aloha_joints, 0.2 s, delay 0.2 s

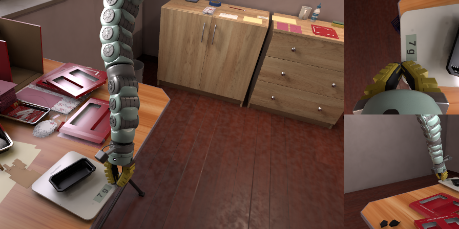R joints -122 1 18 9 24 -10 -121, 389 299 786, 25 36 -90, 71 -70 -8, 0. Torso joints 800. Camera 489 740 1403, -39 -67 -63, -89 44 9
[-2.127, 0.013, 0.308, 0.151, 0.421, -0.167, -2.114, 0.00, 0.800]

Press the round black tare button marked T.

[-2.077, -0.015, 0.326, 0.209, 0.399, -0.211, -2.050, 0.46, 0.800]
